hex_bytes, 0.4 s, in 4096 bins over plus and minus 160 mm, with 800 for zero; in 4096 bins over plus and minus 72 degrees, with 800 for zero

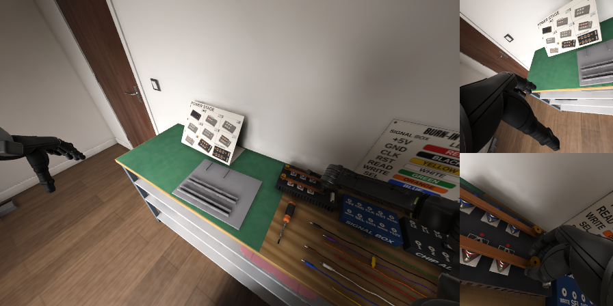R 424 583 424, 0 100 0, 74 0 68, 18, tips 12 24 105, 20 54 106, 4 55 106, -9 36 47, -18 35 43. L -377 260 241, 0 100 0, 13 0 -99, 81, tips 13 10 103, 18 -89 104, 3 -90 105, -11 -90 102, -24 -88 86. Base. Camera 664, 0 65 76, 100 0 0

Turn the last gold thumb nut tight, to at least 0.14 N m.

7F17ED8068127F2379ADB7FA7CF8017FF82D7FF80C8327F88027E08587FA7EA8408018057FE800800800000800800800800800800800800800800800800800800800800800800
